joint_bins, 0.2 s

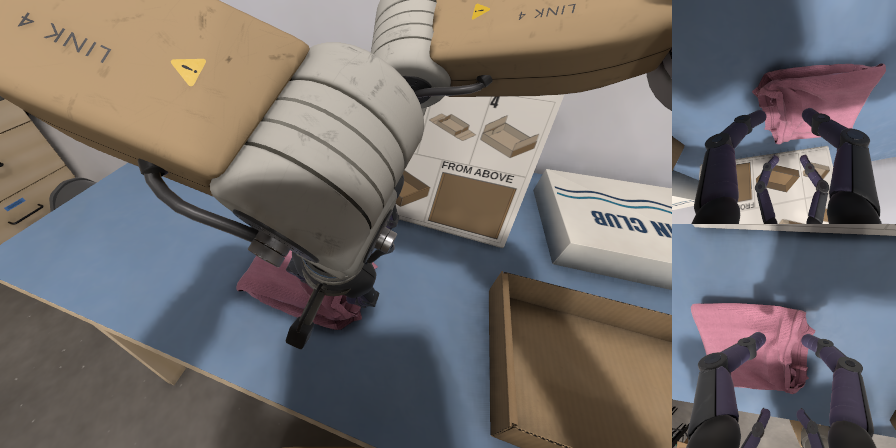R joints 124 -5 -120 75 -58 31 -75, 470 -37 887, 13 10 -99, -34 -93 -14, 42, tips 0 -30 146, 0 29 147. L joints 129 -13 -100 107 -74 10 98, 342 5 887, 34 1 -94, 35 93 14, 42, tips 0 30 146, 0 -29 147. Torso joints 375. Base. Head 0 45. Camera 117 0 1246, 70 0 -71, 0 -100 0

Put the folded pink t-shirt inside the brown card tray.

124 128 127 128 130 125 128 96 128 126 128 128 130 128 124 128 125 130 130 123 127 100 128 130 128 128 125 128 128 128 128 128 128 128
